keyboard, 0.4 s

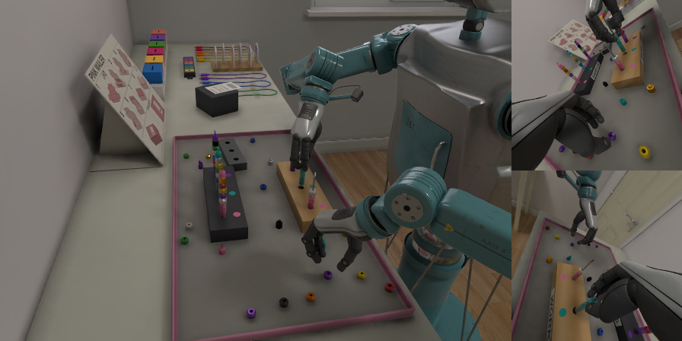R 121 440 728, 0 100 0, -50 0 -87, 6, tips 15 36 124, 24 57 125, 6 56 126. L 149 492 482, 0 100 0, 82 0 -57, 27, tips 15 -26 125, 24 -68 125, 6 -68 126. Base. Camera 547, 1 54 84, 100 -3 0

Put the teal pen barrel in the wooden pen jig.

R> f10 s1 x6
